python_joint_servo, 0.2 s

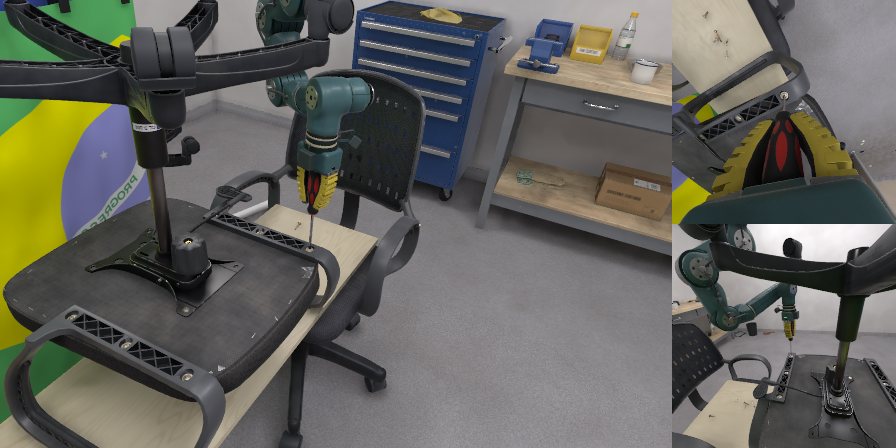R joints 32 -61 64 108 -3 -112 70, 117 -158 887, -5 -3 -100, 97 -23 -4, 15. Torso joints 317. Base. Camera 529 -955 1425, -34 76 -55, 89 45 7
arm.servo_j([0.560, -1.070, 1.121, 1.884, -0.060, -1.962, 1.221])
arm.gripper.move(0.015)
torso.move(0.317)
base.move(0.000, 0.000, 0.000)

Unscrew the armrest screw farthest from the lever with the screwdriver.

arm.servo_j([0.551, -1.105, 1.093, 1.921, -0.077, -1.889, 0.713])
arm.gripper.move(0.004)
